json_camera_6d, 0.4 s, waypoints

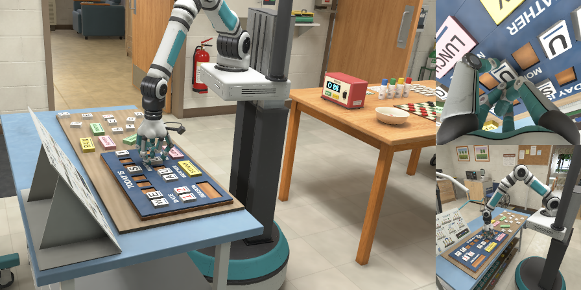R -226 47 1563, -8 92 37, -89 11 -44, 35, tips 0 -37 146, -20 7 93, 11 16 147, -11 16 148, 13 4 122. Base. Camera 684, 7 -93 -37
{"arm": {"position": [-0.226, 0.047, 1.563], "rotation": [0.451, 0.366, -0.814, -0.889, 0.107, -0.445], "gripper": 0.035, "thumb": [0.000, -0.037, 0.146], "index": [-0.020, 0.007, 0.093], "middle": [0.011, 0.016, 0.147], "ring": [-0.011, 0.016, 0.148], "little": [0.013, 0.004, 0.122]}, "base": [0.000, 0.000, 0.000]}

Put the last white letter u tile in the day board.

{"arm": {"position": [-0.226, 0.048, 1.564], "rotation": [0.450, 0.367, -0.814, -0.890, 0.105, -0.445], "gripper": 0.032, "thumb": [0.000, -0.041, 0.148], "index": [-0.020, 0.007, 0.093], "middle": [0.012, 0.015, 0.145], "ring": [-0.012, 0.016, 0.146], "little": [0.014, 0.005, 0.121]}, "base": [0.000, 0.000, 0.000]}
